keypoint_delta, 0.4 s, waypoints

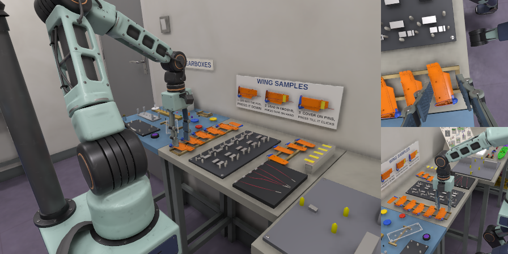R -63 376 815, 0 100 0, -66 0 -75, 49. Base. Camera 423, -3 38 92, 100 7 0

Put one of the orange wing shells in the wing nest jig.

R505497504500500501501500500 B500500500
